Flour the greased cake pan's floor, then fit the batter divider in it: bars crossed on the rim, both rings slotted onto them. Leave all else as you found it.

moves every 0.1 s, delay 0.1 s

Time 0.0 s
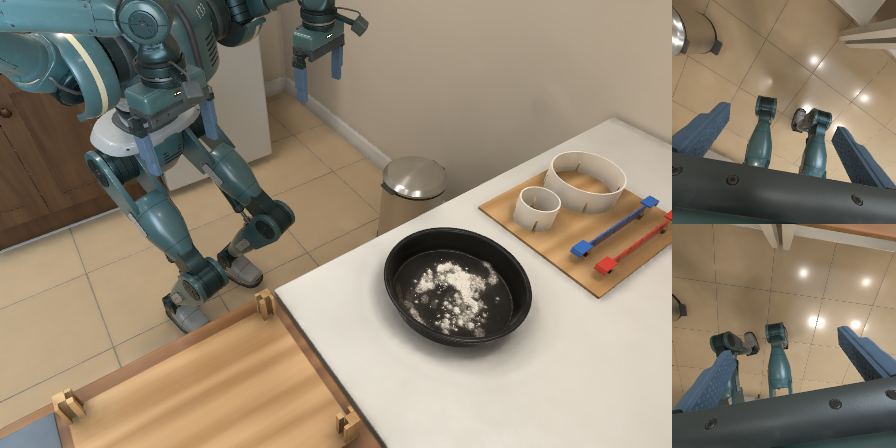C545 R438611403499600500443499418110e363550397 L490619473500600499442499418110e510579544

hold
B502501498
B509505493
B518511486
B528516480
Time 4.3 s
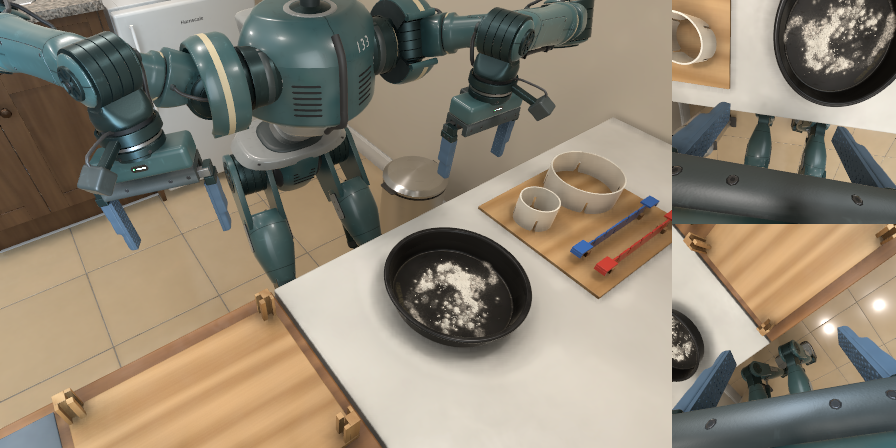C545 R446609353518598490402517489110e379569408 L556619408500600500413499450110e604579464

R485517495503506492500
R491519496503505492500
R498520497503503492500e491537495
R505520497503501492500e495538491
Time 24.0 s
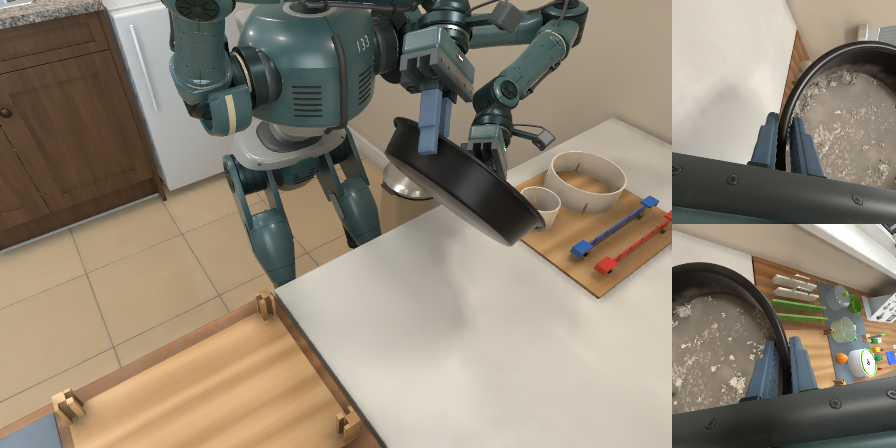C545 R527580360488563423441433455014e458542397 L556624383477543413456416470014e615590489

hold
hold
hold
hold
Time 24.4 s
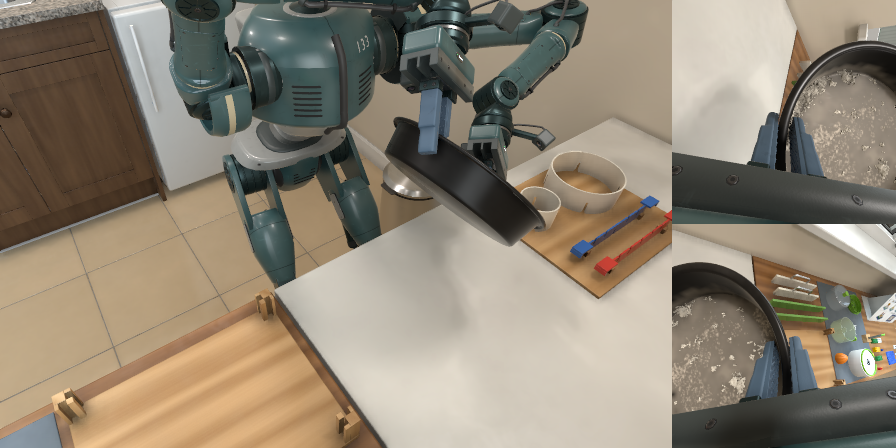C545 R527580360488563423441433455014e458542397 L556624383477543413456416470014e615590489

hold
hold
R499508499500501499500 L504504501503500496500
R497519498503501496500 L508509503506500493500
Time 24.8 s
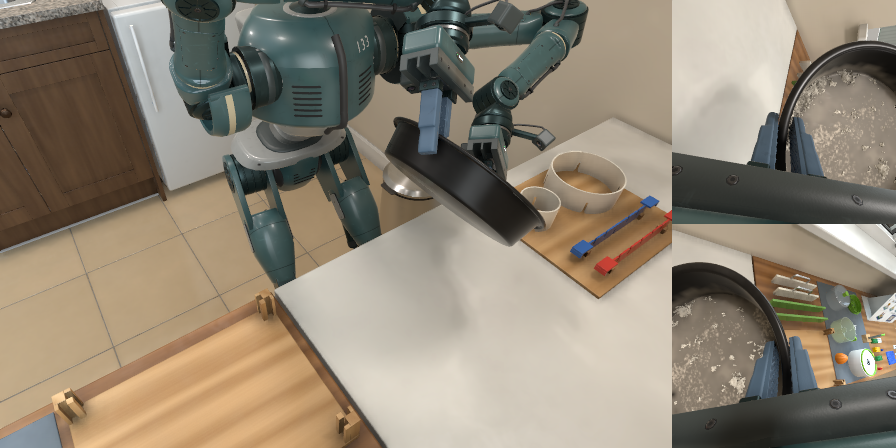C545 R527581360489563423440434454014e458542396 L556625384477544413455416469014e615590490

R496535496506502491500 L513516504510501489500
R495547495509504487500 L517521506513502485500
R495557495511504485500 L519524506514502483500
R496561495512504484500e479524474 L519524506515502481500e492478488
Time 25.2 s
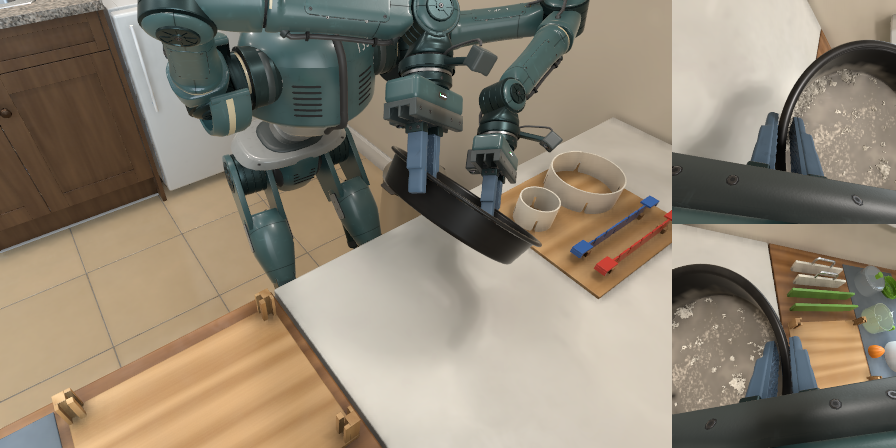C545 R525596358498573431429450450014e453546390 L562632385483558420442429461014e614585490

R497562497512504484500e479526475 L519523505514502481500e491479484
R499561499512504484500e481529476 L518521504514502481500
R501561500512504484500e483531477 L517520502513502481500
R502562500511504484500e483534478 L516519501513502481500
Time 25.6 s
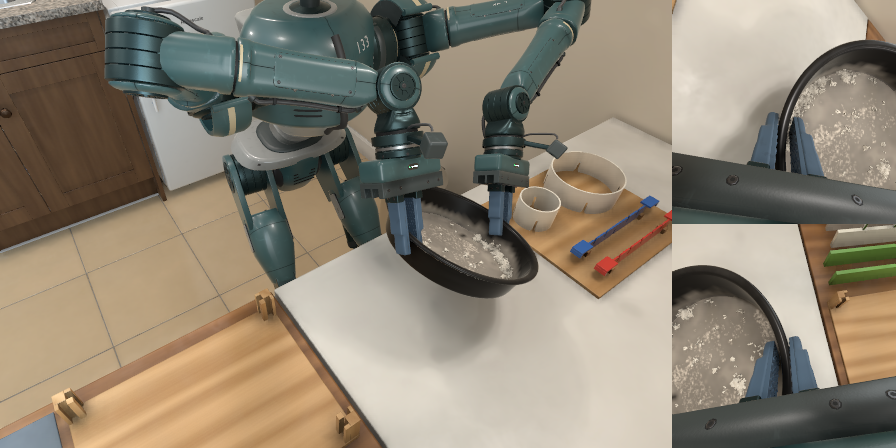C545 R524625356518583447417484447014e442562376 L570642387499576435423458452014e610577483

R503560501510503485500e486534481 L513519500512502481500
R504557502509503487500e491534484 L511521500511502483500
R504549503506502491500e497529488 L507524500508501488500
R503542502503502496500e503523492 L504527500505500492500e499513482
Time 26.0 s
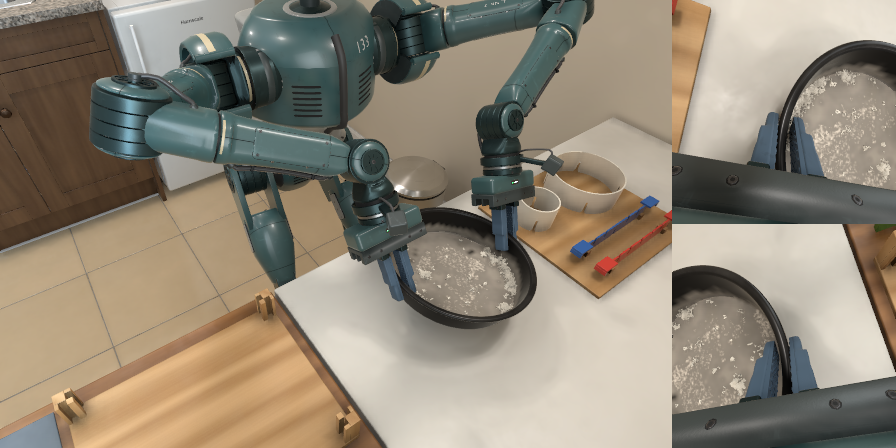C545 R525647357533584457414508449014e438573370 L574650387513583445415481451014e607574475

R502532501501501499500e506516495 L502525500e503522487
R502523501e507511496 L501521500
R501513501e506505498 L501513500
R501507501e505502499 L500507500
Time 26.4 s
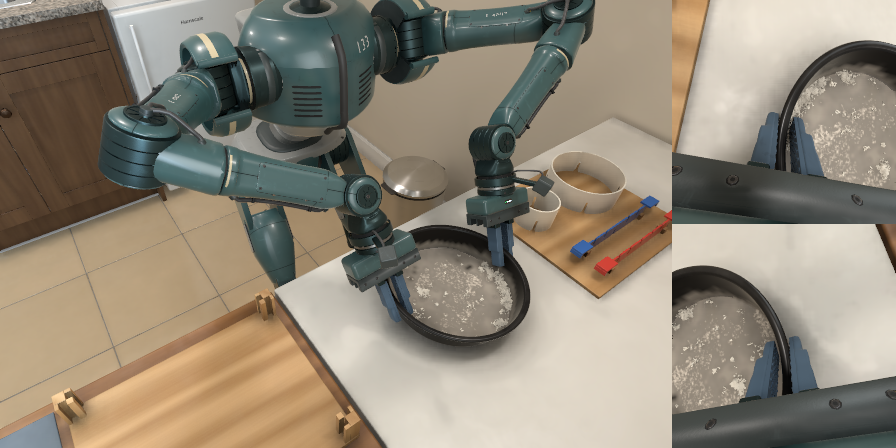C545 R526659357536584459414512450014e439582367 L575660388516584447414485451014e607581470

Re503499500 L500503500
hold
hold
hold
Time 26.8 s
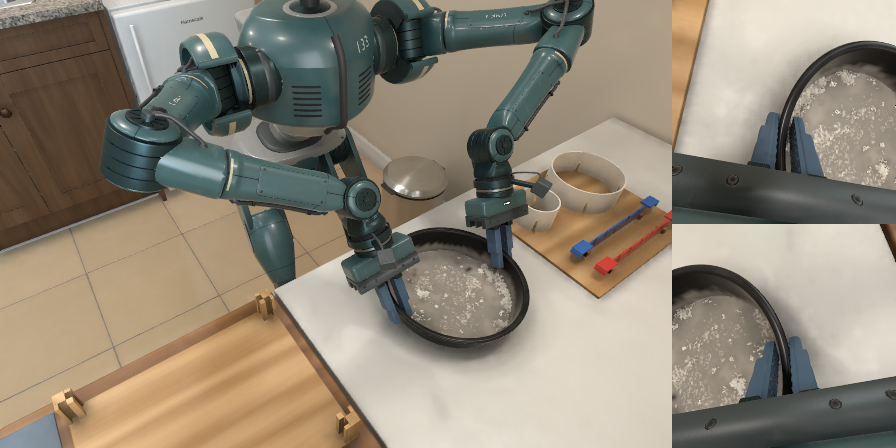C545 R526660357536584459414513450014e439583367 L575660387516583447414485451014e608582470

hold
hold
R501500500499499501520 L500504500502501499520
hold
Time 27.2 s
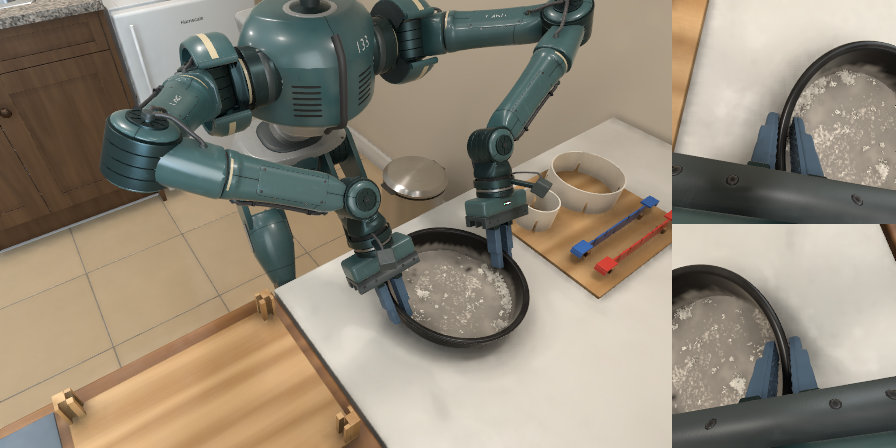C545 R526660357536584459414513450014e439583367 L575660387516583447414485451014e608582470

hold
L501500500
R499500500
hold
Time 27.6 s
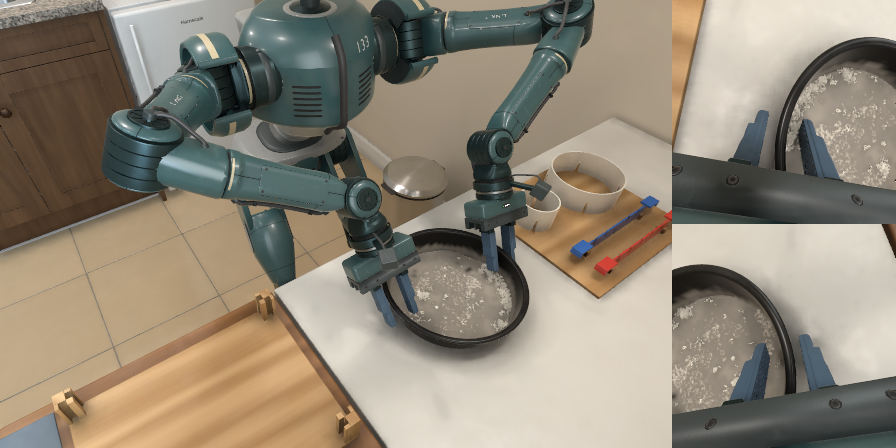C545 R526660357536584459415512449034e439583367 L575661387516584448414486451034e607582469

R500497500 L501495501
R500492500 L501485501
R500485500 L501474501500499500500
R499479500 L503466501500498501500
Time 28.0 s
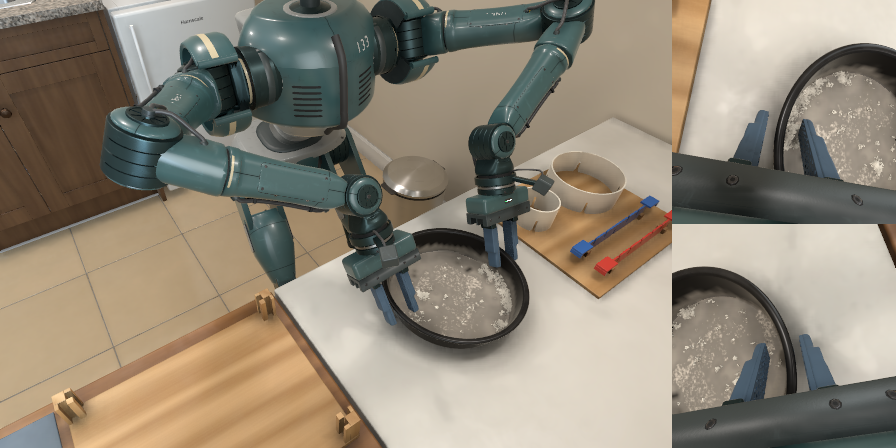C545 R526658357536584459415511449034e439582367 L575657387517584448414487451034e607580470

R499476500e495485505 L510468502501494502500
R498476500 L520479504502488504500
R493479502501500502500 L527490505503484506500
R485484503503500503500 L530495506504482507500
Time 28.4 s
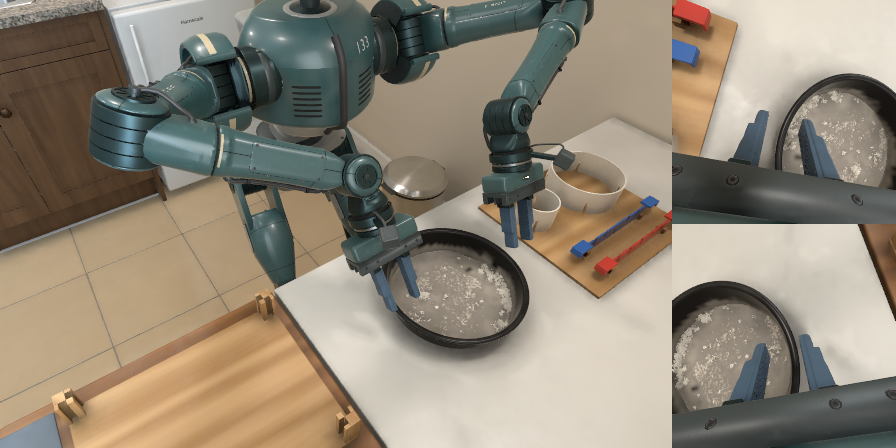C545 R525649357536584459415511449034e437577369 L581646389519585451421484441034e607575475

R478489505505500504500 L531497507504482507500
R474491506506499504500 L531498507503482507500e502498508
R472492507505499505500 L531499507503482506512e502499506
R471492507505500505500 L531500507503481506500
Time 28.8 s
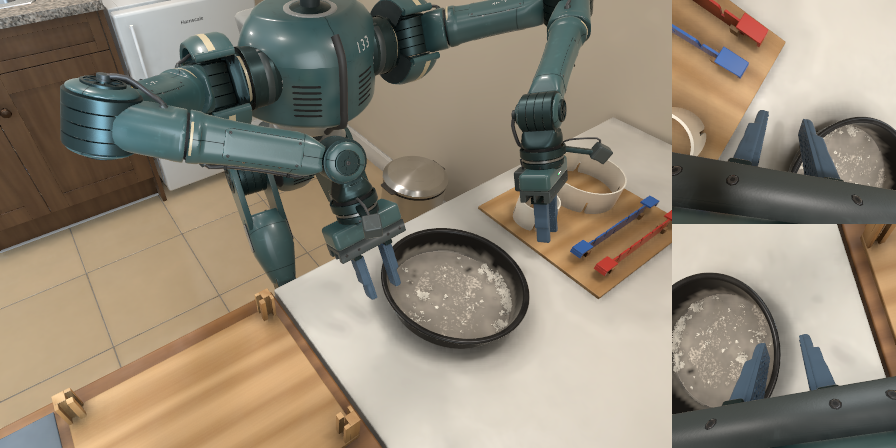C545 R516644360531588465414510449034e429574371 L594645391522590461441480422035e609575479

R471493506506500506500 L531502507504481507500
R472492506506500506500 L531502507504482507500
R471492506506500505500 L530501507503482507500
R471492507506500505500 L529500507503482507500
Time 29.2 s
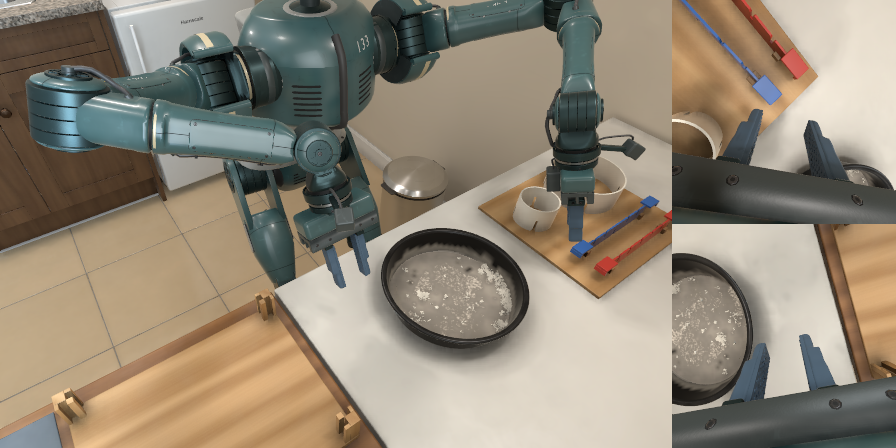C545 R504640362524593472414507450034e419573373 L607645394521594472466480408046e610577481

R471492506506500505500 L530500506504482507500
R471492507506500506500e479501509 L530501506504482506500
R471492506506500506500e480500510 L529501506503482506500
R471492507506500505500 L529501507503481507500
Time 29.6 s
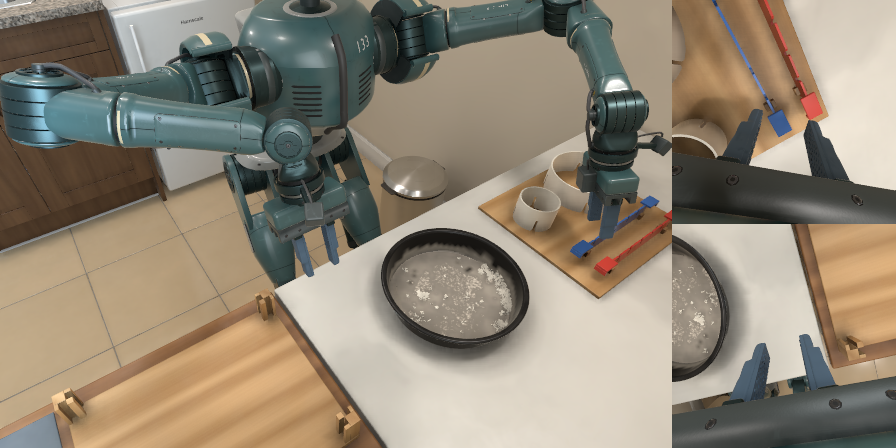C545 R492637365517597481413506450034e409574377 L620645397518597482494483402046e611579481

R471492507505499505500 L529501507503481507500
R471492506505499505500 L529501506504482506500e497501490
R471492506506500506500 L529500506504482506500
R471492506506500506500 L529500506503482507500
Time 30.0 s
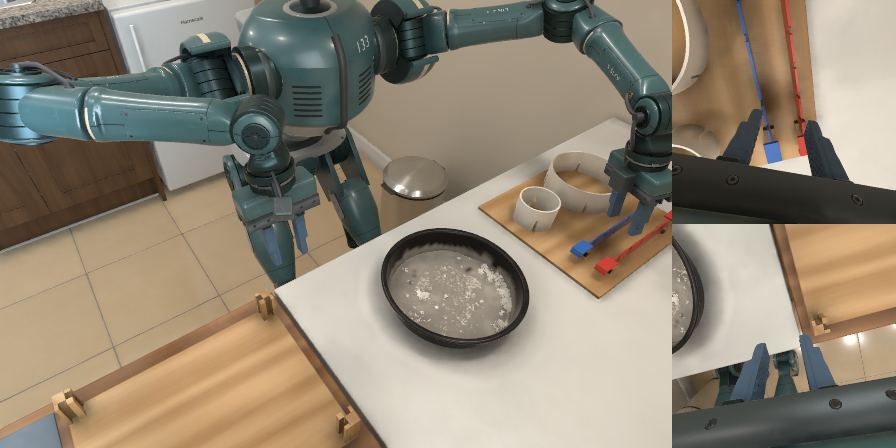C545 R479633368511599489414504450034e400576381 L632646399512599491522489403046e610581478

R472491507506500505500 L528501506503482507500
R471491507506500505500 L528501506504482506500
R474493506505500505500 L525500505503484506500
R480494504504500504500 L520500504502487505500
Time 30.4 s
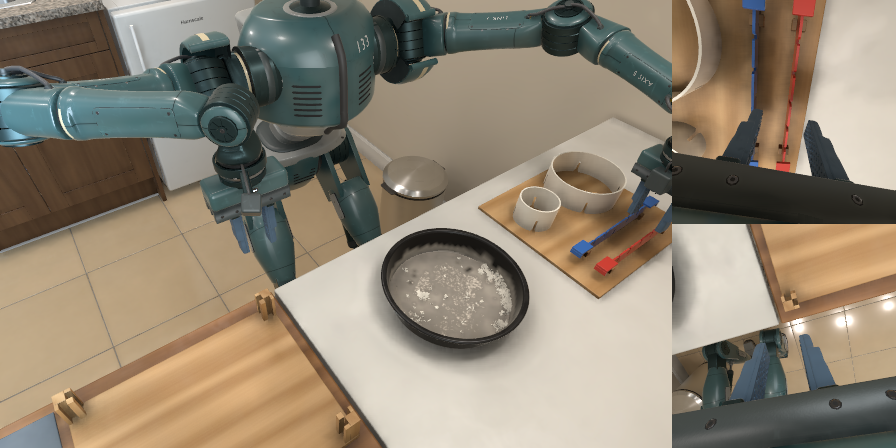C545 R467630371504600497413502450034e392580385 L644646402503600499547497412046e609584471

R488496503503500503500 L513501503501492502500
R494498501 L506500501501497500500
hold
L500500500500500500500
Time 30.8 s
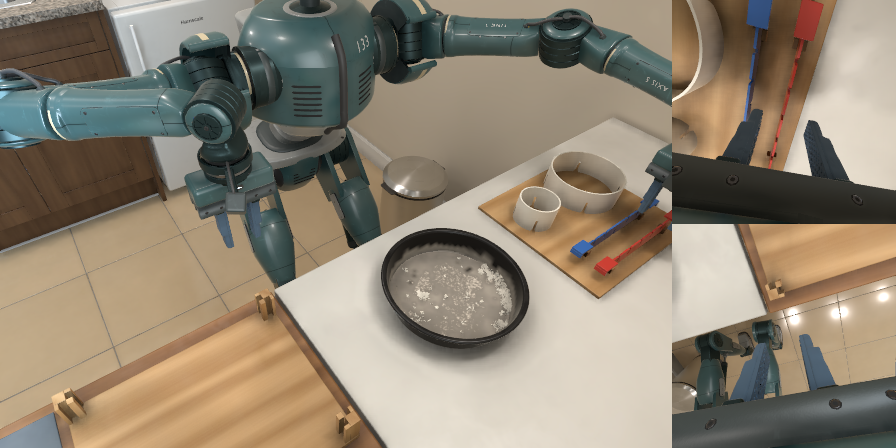C545 R463628372501600501413501450034e390581387 L649646403500600500556500417046e607588465

hold
L502506500500500500480
L504516499
L504527499
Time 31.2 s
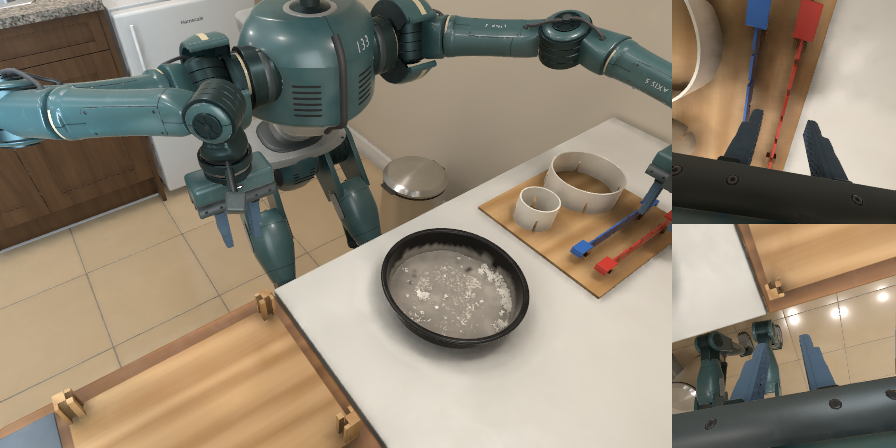C545 R463628372500600501413501450034e390581387 L649649403500600500556500417035e607589464

L503533499
L502531499
L501522499
L501512500
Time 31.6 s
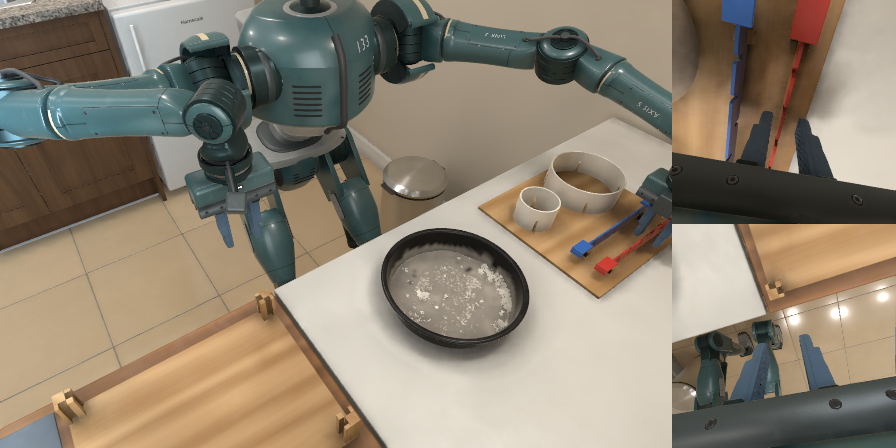C545 R463628372500600501413501450034e390581387 L650660402500600500555501417026e607595463

hold
hold
hold
L500499500500500500474
hold
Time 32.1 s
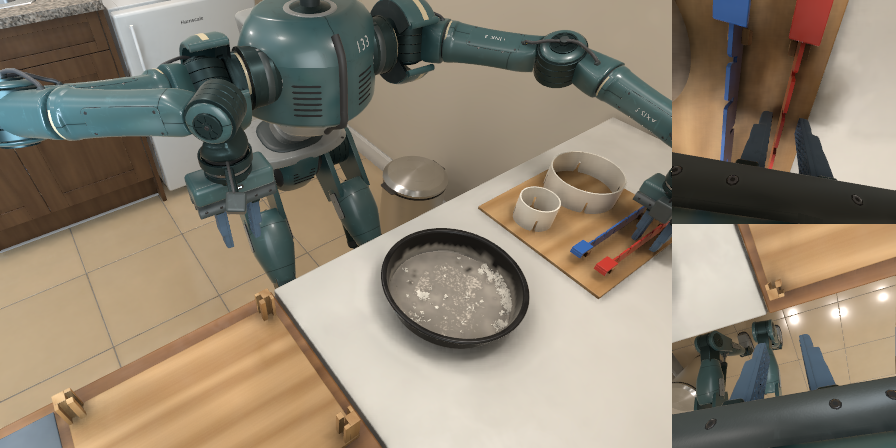C545 R463628372500600501413501450034e390581387 L650662402500600500555500417026e607596462

L500500500
hold
hold
hold
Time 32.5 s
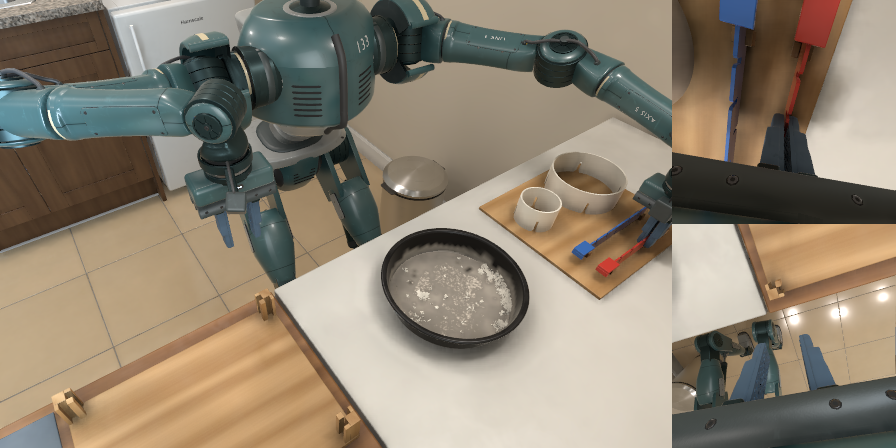C545 R463628372500600501413501450034e390581387 L650662403500600500555500417003e607596463

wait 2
L500493499
L500484499
L499470499
L497461499
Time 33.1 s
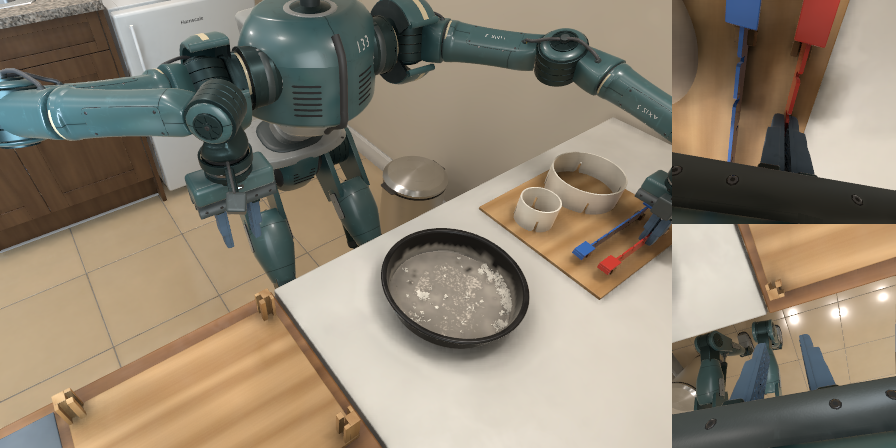C545 R463628372500600501413501450034e390581387 L650659402500600501555501417002e607595463

L485465496
L472476493
L459488490e502481511
L453495488e500483508
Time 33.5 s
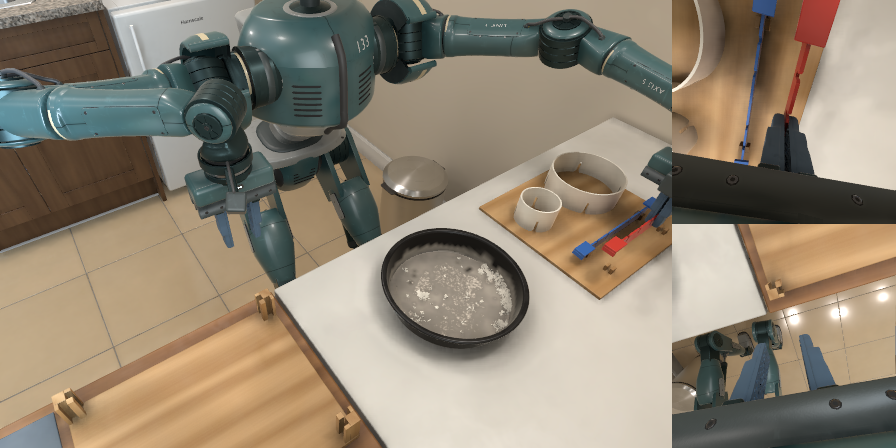C545 R463628372500600501413501450034e390581387 L644646401500600500555500417002e607587466

L449499486
L448499486500500500500
L448499486
L449499487
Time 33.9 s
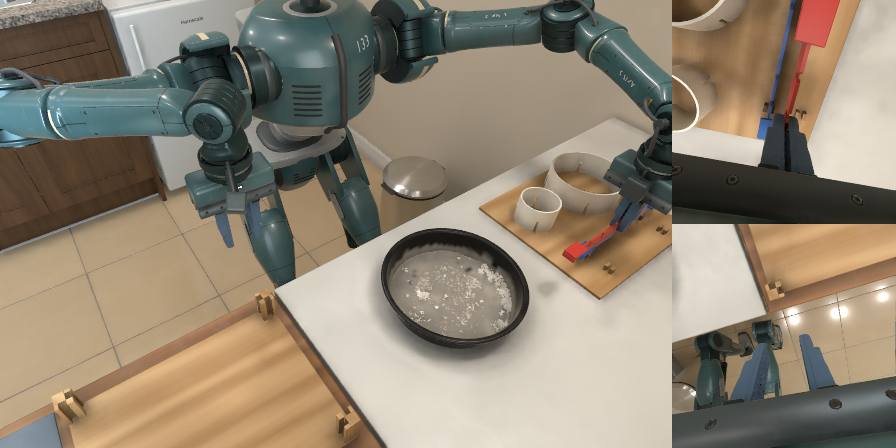C545 R463628372500600501413501450034e390581387 L623644395500600500556500417002e607581468

L449499487
L448499486e488489486
L449499486
L449498486
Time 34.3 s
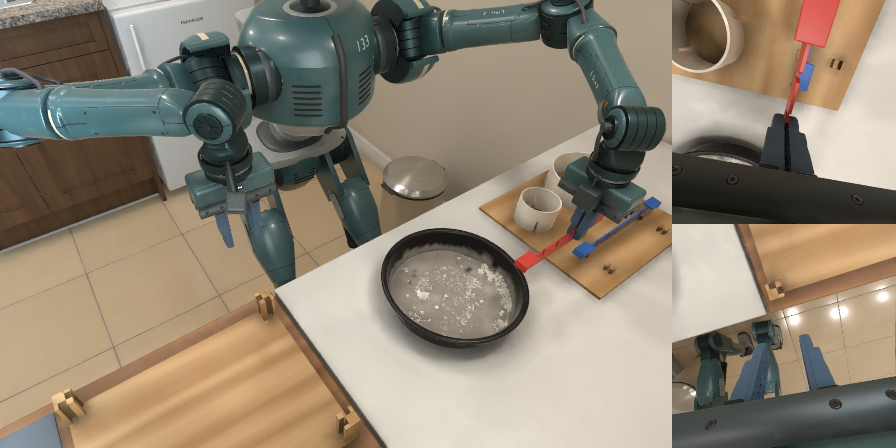C545 R463628372500600501413501450034e390581387 L602644390500600500556500417002e603577464

L448499487
L448499487
L448499486
L450501486
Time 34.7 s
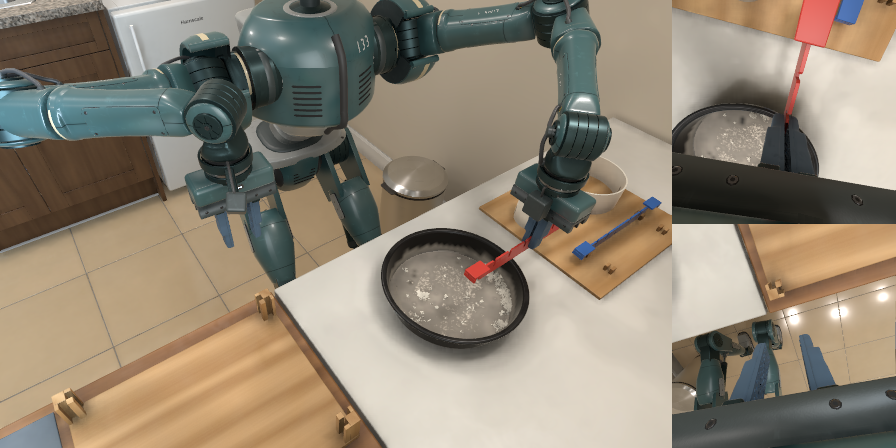C545 R463628372500600501413501450034e390581387 L580643384500600500556500417002e597574456

L454507488
L459513490e480501480
L469514492
L479511494
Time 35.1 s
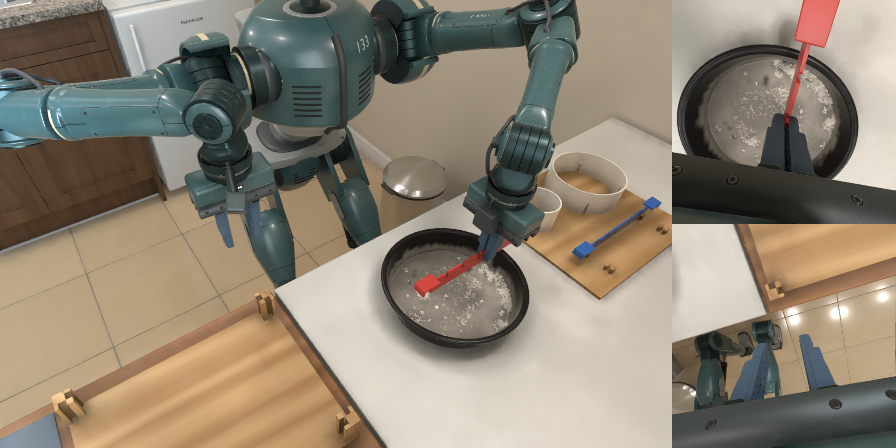C545 R463628372500600501413501450034e390581387 L559647379500600501556501417002e586574445

L490507497
hold
L500500500
hold
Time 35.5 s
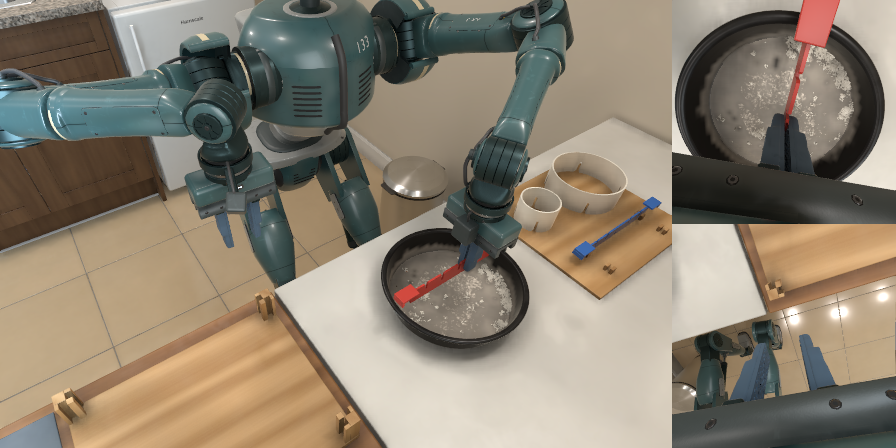C545 R463628372500600501413501450034e390581387 L555649377500600500556501417002e585575443

L500500500
L500501500
L499504499
L499510499500500499500
L499515499499500499500
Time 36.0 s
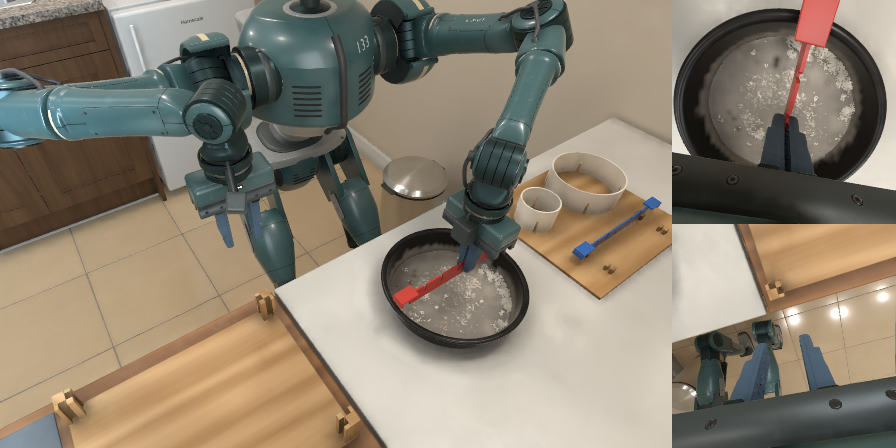C545 R463628372500600501413501450034e390581387 L554651377500600500556501417002e585576443

L499518500
L499518500
L500515500
L500509500
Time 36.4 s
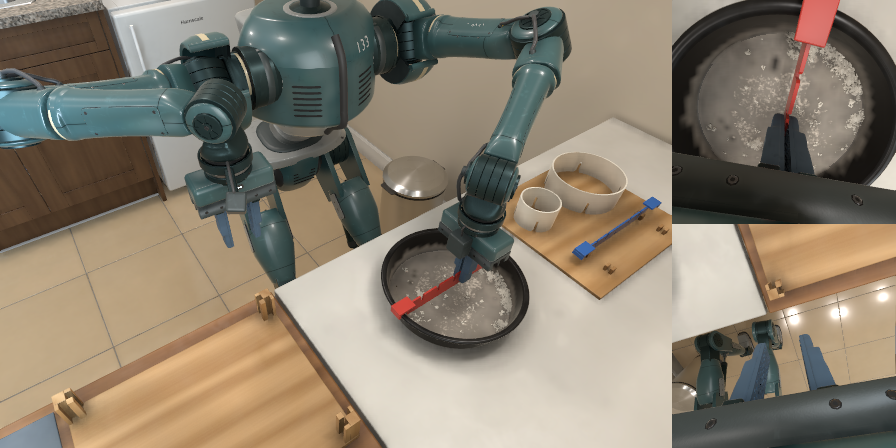C545 R463628372500600501413501450034e390581387 L554658377500600500556500417002e585579442

L500504500
hold
hold
L500501500501500499516
hold
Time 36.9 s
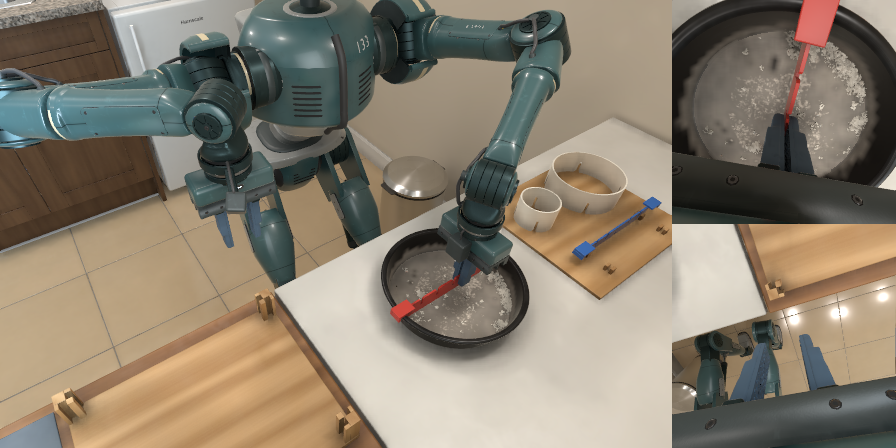C545 R463628372500600501413501450034e390581387 L554659377500600499556499417002e585580441

hold
L500500500500500500500
hold
hold
L500495501
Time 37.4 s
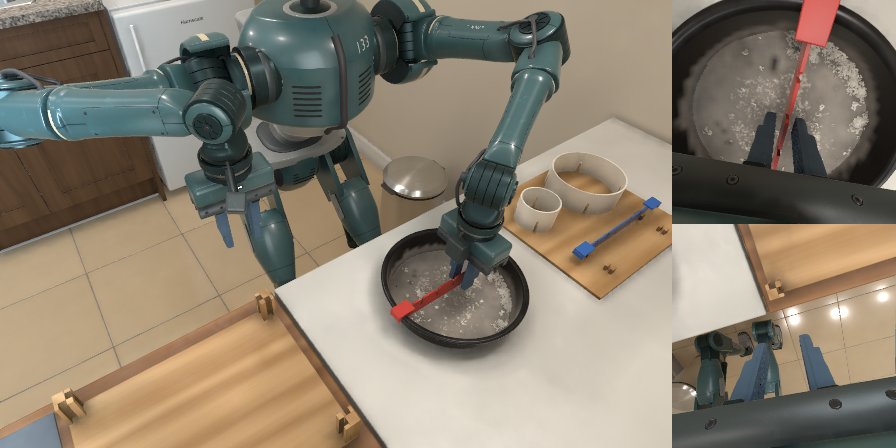C545 R463628372500600501413501450034e390581387 L554659377500600500556500417018e585580441

L500485501
L504475502
L511468504
L525471510
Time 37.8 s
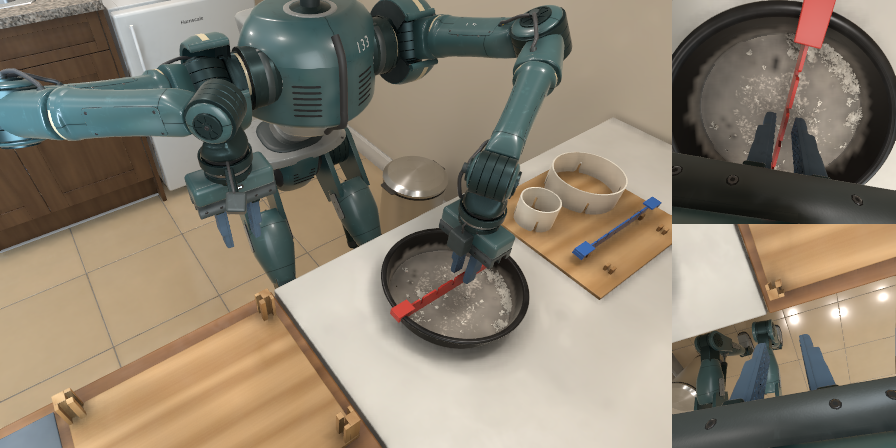C545 R463628372500600501413501450034e390581387 L555652378501600500556500417018e586576444

L539481516e521489526
L550491520500500500528e526494530
L553496522e526499531
L554499523e525503531
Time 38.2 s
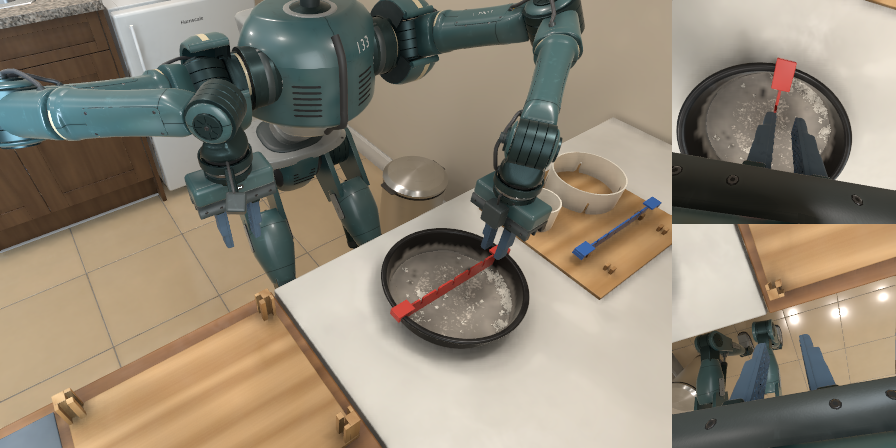C545 R463628372500600501413501450034e390581387 L569645383500600499556499417021e593573453

L553500523501500500500e522505530
L554500522e520506529
L554501522e517506528
L554501523e515506526
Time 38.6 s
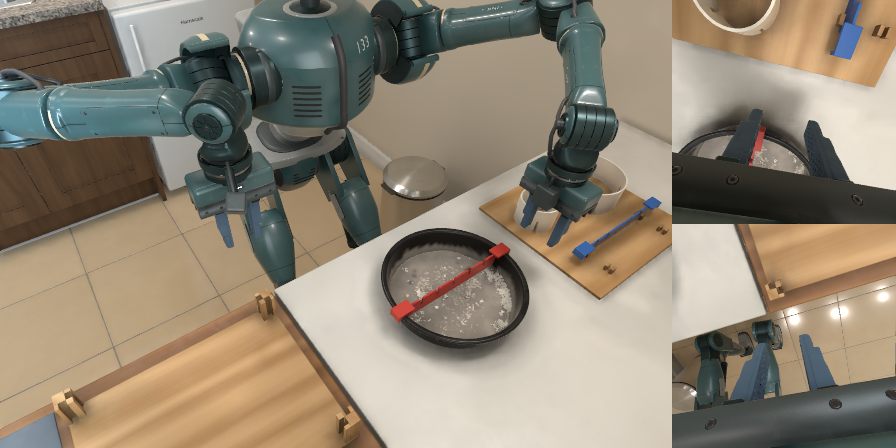C545 R463628372500600501413501450034e390581387 L595645394500600500556500417046e605575469

L553500522500499500500e513507525
L554500522e511507522
L553501523
L553500523
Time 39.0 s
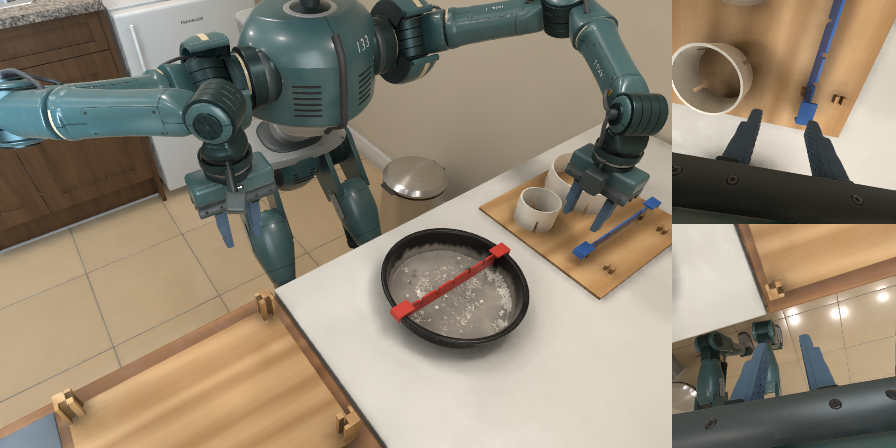C545 R463628372500600501413501450034e390581387 L617645403500600500556500417046e610579478

L553501522
L548501520501500500500
L537500516
L522500509500500500500
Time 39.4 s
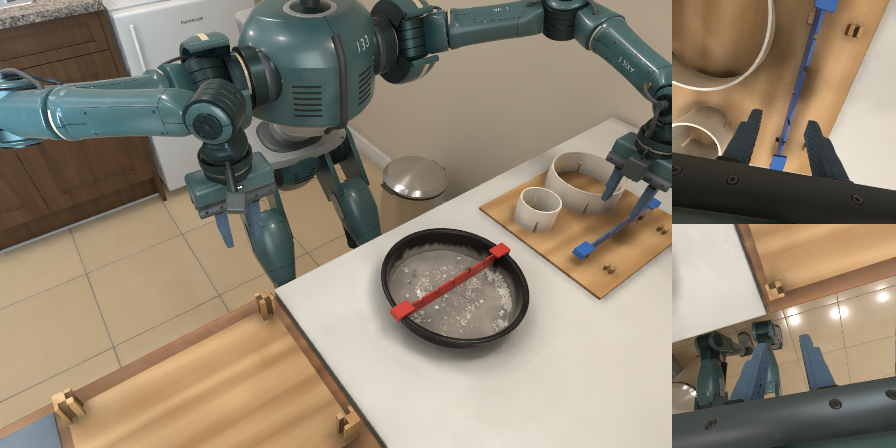C545 R463628372500600501413501450034e390581387 L636645412500600500556500417046e612582482

L510500504
hold
hold
hold
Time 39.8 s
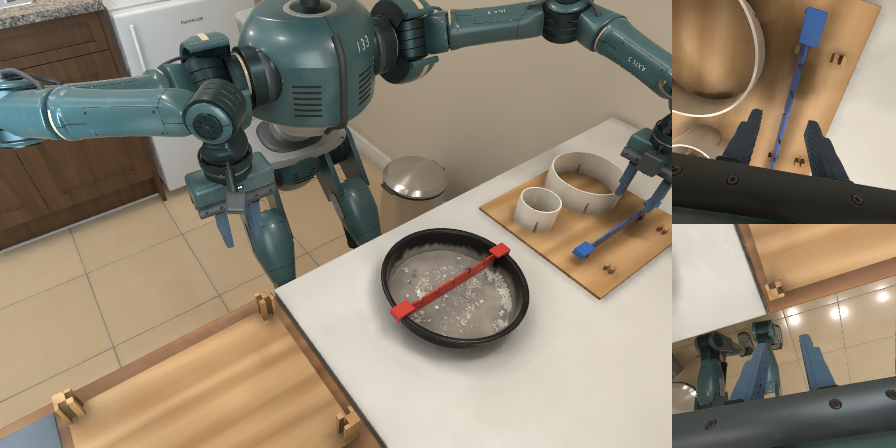C545 R463628372500600501413501450034e390581387 L642645414500600500556500417046e612583483

L501508498500500500480
L502517497
L503527497
L504531498500501500500e500509492
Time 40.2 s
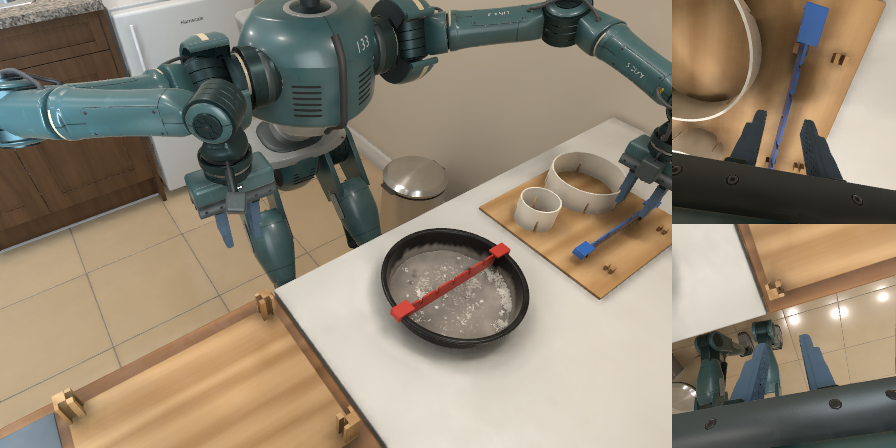C545 R463628372500600501413501450034e390581387 L643650413500600500556500417033e612584482

L503529498e500509493
L501522499
L500515500
L500510500
